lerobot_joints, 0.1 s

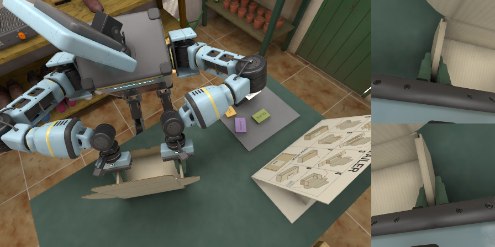R joints 142 31 -105 118 -109 78 -86, 534 -107 23, 50 -3 -86, -6 -100 0, 9. L joints 145 35 -105 116 -106 74 -99, 547 123 41, 50 -2 -87, -6 -100 0, 10. Torso joints 296. Base. Camera 748 141 734, -49 5 -87, 21 98 -7
{"right_j1.pos": 142.5, "right_j2.pos": 30.8, "right_j3.pos": -104.8, "right_j4.pos": 117.8, "right_j5.pos": -109.1, "right_j6.pos": 78.5, "right_j7.pos": -86.4, "right_grip.pos": 8, "left_j1.pos": 144.6, "left_j2.pos": 35.1, "left_j3.pos": -104.7, "left_j4.pos": 116.5, "left_j5.pos": -105.8, "left_j6.pos": 74.4, "left_j7.pos": -98.6, "left_grip.pos": 9, "t1.pos": 296.1, "forward.pos": 0.0, "left.pos": 0.0, "turn_left.pos": 0.0}

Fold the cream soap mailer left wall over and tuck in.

{"right_j1.pos": 141.4, "right_j2.pos": 30.5, "right_j3.pos": -105.8, "right_j4.pos": 118.0, "right_j5.pos": -111.4, "right_j6.pos": 77.5, "right_j7.pos": -85.2, "right_grip.pos": 8, "left_j1.pos": 142.4, "left_j2.pos": 35.1, "left_j3.pos": -106.2, "left_j4.pos": 117.3, "left_j5.pos": -109.4, "left_j6.pos": 72.7, "left_j7.pos": -97.1, "left_grip.pos": 8, "t1.pos": 295.2, "forward.pos": 0.1, "left.pos": 0.1, "turn_left.pos": 0.0}
